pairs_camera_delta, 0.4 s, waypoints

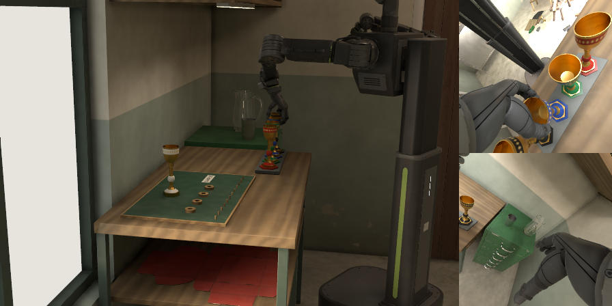R 545 -452 2832, -1 97 23, -90 -11 42, 81, tips 13 -10 103, 18 89 104, 3 90 105, -11 90 102, -24 88 86. L 195 -143 2565, -31 88 37, -84 -44 33, 48, tips 13 -10 104, 20 -69 106, 5 -72 105, -8 -36 47, -18 -35 43. Base. Camera 1394, 1 -97 -23

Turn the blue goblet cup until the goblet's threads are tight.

R: position x=+0 y=+0 z=+0 rotation rx=+0.2 ry=+0.1 rz=-0.1 thumb thumb_x=+0 thumb_y=+0 thumb_z=+0 | L: position x=+0 y=+0 z=+2 rotation rx=+0.0 ry=-2.0 rz=+0.2 grip=+3 thumb thumb_x=+0 thumb_y=+2 thumb_z=+0 index index_x=+0 index_y=-1 index_z=+0 middle middle_x=+0 middle_y=-1 middle_z=+0 ring ring_x=+0 ring_y=+0 ring_z=+0 little little_x=+1 little_y=+1 little_z=+1 | base forward=+0 left=+0 turn_left=+0.0
